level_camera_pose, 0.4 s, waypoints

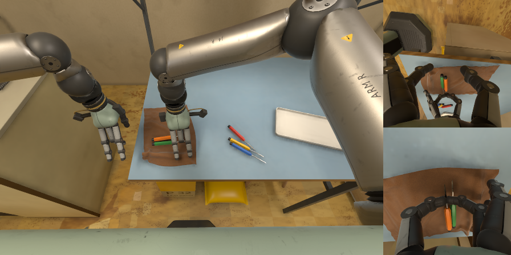R -37 553 344, 7 99 -8, 12 -9 -99, 0, tips 0 -9 129, 23 82 143, 0 5 131, -23 86 142. L -234 505 330, 18 98 0, -3 0 100, 54, tips 0 36 145, 23 -101 131, 0 -36 147, -23 -102 129. Base. Camera 576, 0 82 57, 100 0 0
R491638336507599492512491401000t500500500i500500500m500500500r500500500 L441626332518598500497500600054t500500500i500500500m500500500r500500500 B500500500

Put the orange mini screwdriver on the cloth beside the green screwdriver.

R491639336508599491513490401000t500502498m500495496r500505496 Li500497497
